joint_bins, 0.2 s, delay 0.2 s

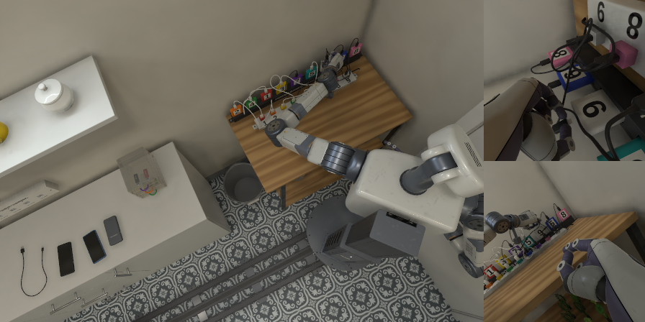R joints -19 32 -41 116 -44 10 128, 295 37 857, -3 98 -20, 98 7 17, 0, tips 33 78 94, 29 110 122, 6 40 64, -10 37 59, -22 37 54. L joints 20 52 -25 99 6 -41 -22, 649 440 938, 58 69 -44, -75 66 4, 2, tips 17 -34 107, 18 -57 109, 6 -45 62, -10 -43 55, -22 -42 51. Torso joints 722. Base. Camera -323 255 2256, 23 25 -94, 42 -90 -13

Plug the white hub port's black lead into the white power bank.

128 128 128 128 128 128 128 0 128 128 128 128 128 128 128 128 128 128 128 128 128 128 128 131 130 129 134 134 120 128 0 128 128 128 128 128 128 128 128 128 128 128 128 128 128 128 128 128 128 128
